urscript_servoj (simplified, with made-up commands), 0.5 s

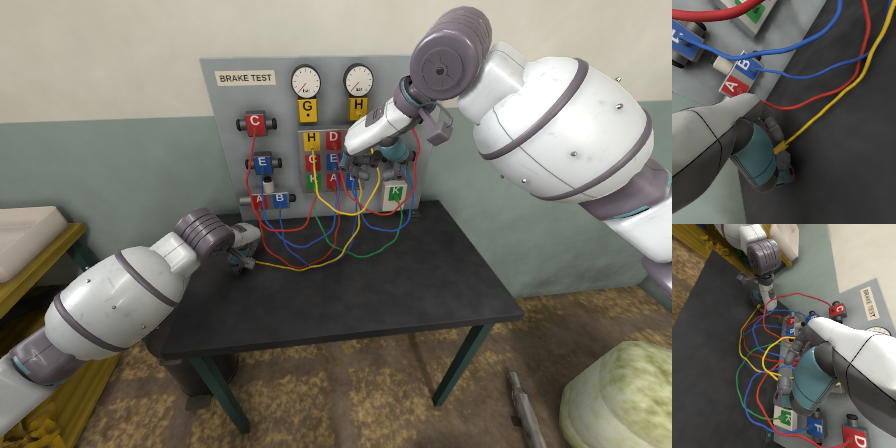R joints 106 41 -51 114 68 -87 -14, 742 -109 292, 33 -26 -91, 38 92 -12, 10, tips 24 37 133, 26 80 136, 9 54 93. L joints 72 42 -42 106 26 -73 21, 806 232 1, 14 24 -96, -94 32 -6, 9, tips 24 -37 133, 26 -79 135, 9 -55 93. Torso joints 315. Base. Head -3 38. Camera 254 -4 557, 79 -3 -62, -4 -100 0
right: servoj([1.8478, 0.7150, -0.8925, 1.9812, 1.1909, -1.5203, -0.2506])
right: rq_move(234)
right: set_thumb([0.024, 0.037, 0.133])
right: set_index([0.026, 0.080, 0.136])
right: set_middle([0.009, 0.054, 0.093])
left: servoj([1.2522, 0.7319, -0.7373, 1.8566, 0.4619, -1.2724, 0.3594])
left: rq_move(235)
left: set_thumb([0.024, -0.037, 0.133])
left: set_index([0.026, -0.079, 0.135])
left: set_middle([0.009, -0.055, 0.093])
set_torso([0.315])
set_base([0.000, 0.000, 0.0000])
set_head([-0.0436, 0.6647])

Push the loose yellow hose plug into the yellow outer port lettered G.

right: servoj([1.8481, 0.7145, -0.8928, 1.9801, 1.1909, -1.5203, -0.2511])
right: rq_move(233)
right: set_thumb([0.024, 0.036, 0.133])
left: servoj([1.2502, 0.7308, -0.7391, 1.8537, 0.4594, -1.2701, 0.3589])
left: rq_move(250)
left: set_thumb([0.024, -0.041, 0.133])
left: set_index([0.027, -0.073, 0.135])
set_base([0.000, 0.000, 0.0001])
